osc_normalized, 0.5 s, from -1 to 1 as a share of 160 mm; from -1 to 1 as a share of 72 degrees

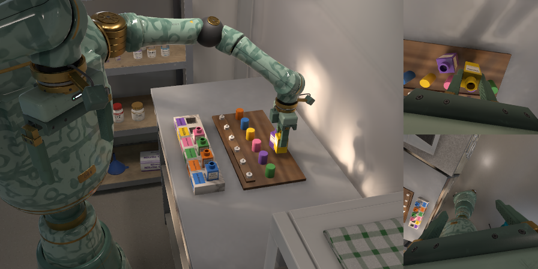R 409 -202 499, 0 0 -100, 0 -100 0, 110. L 473 534 89, 1 0 -100, 63 -77 0, 35. Base. Camera 822 -502 879, -44 68 -59, 84 54 0

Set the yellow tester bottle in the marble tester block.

[0.000, 0.000, 0.000, 0.000, 0.000, 0.000, -1.00, -0.688, -0.095, 0.210, -0.002, 0.000, 0.029, 0.48, 0.000, 0.000, 0.000]
